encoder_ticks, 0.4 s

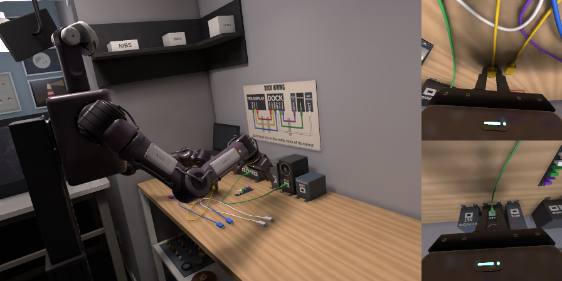R joints 37 13 -28 72 -37 -66 62, 686 -123 97, 52 1 -85, 0 100 1, 17. L joints 25 18 -42 85 -18 -89 101, 556 150 25, 34 35 -87, -72 70 0, 20. Torso joints 835. Base. Camera -34 -1032 554, 45 87 -22, 86 -49 -15
2471,2193,1731,2863,1628,1299,2752,17,2332,2252,1566,3017,1841,1031,3202,20,835,0,0,2048

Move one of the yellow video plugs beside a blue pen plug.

2471,2193,1731,2862,1628,1299,2752,17,2337,2239,1579,3050,1789,1049,3127,0,835,0,0,2048
